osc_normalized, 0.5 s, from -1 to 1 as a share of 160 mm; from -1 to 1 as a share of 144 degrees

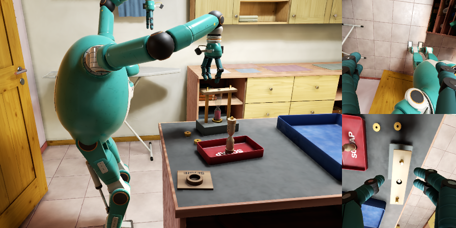R 486 -309 1107, 1 0 -100, -28 96 0, 51, tips 0 -35 146, 12 34 147, -12 34 147. L 290 332 1296, 0 0 -100, 0 -100 0, 126, tips 0 75 145, 12 -74 147, -12 -74 147. Base. Camera 127 -1403 1355, 15 93 -34, 99 -16 -1

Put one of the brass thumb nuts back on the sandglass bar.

[-0.497, -0.139, -0.374, -0.002, -0.002, 0.138, 0.18, 0.000, 0.000, 0.000, 0.000, 0.000, 0.000, 0.000, 0.000, 0.000, 0.000, 0.000, 0.000, 0.000, 0.000, 0.000, -1.00, 0.000, 0.000, 0.000, 0.000, 0.000, 0.000, 0.000, 0.000, 0.000, 0.000, 0.000, 0.000]
